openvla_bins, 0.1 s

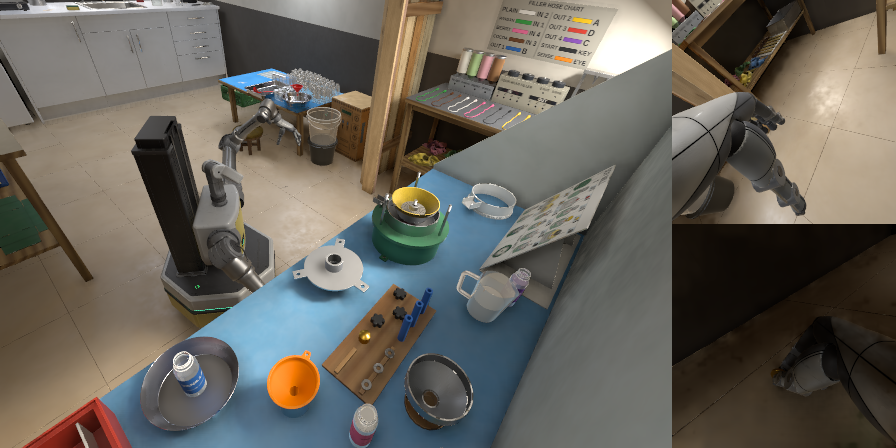R 191 801 1318, 73 59 34, -15 63 -76, 0, tips 18 46 134, 18 58 135, 7 47 72, -11 45 63. L -282 -478 1872, -7 76 65, -98 5 -17, 104, tips 9 10 133, 25 -112 135, 7 -113 135, -11 -113 131. Base. Camera 1464, 7 -76 -65

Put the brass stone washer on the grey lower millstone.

127 127 127 128 128 128 0 128 128 128 128 128 128 128 128 127 128 128 128 128 128 128 128 128 128 255 128 128 128 128 128 128 128 128 128 128 128 128 128 128 128
